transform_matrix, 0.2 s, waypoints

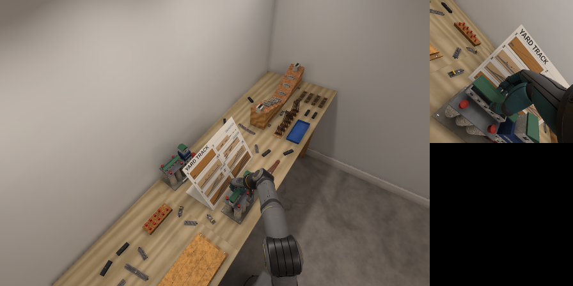R 421 -293 177, 0 2 -100, 100 0 0, 24, tips 13 20 105, 18 57 105, 3 57 105. Base. Camera 160 111 1091, 44 -48 -76, -80 -60 -8
matrix: -0.005 1.000 -0.002 0.421 1.000 0.005 0.019 -0.293 0.019 -0.002 -1.000 0.177; gripper: 0.024; thumb: 0.013 0.020 0.105; index: 0.018 0.057 0.105; middle: 0.003 0.057 0.105
base: 0.000 0.000 0.000

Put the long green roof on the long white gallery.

matrix: -0.009 1.000 -0.004 0.420 1.000 0.009 0.018 -0.294 0.018 -0.004 -1.000 0.173; gripper: 0.009; thumb: 0.013 0.028 0.103; index: 0.018 0.052 0.104; middle: 0.003 0.055 0.104
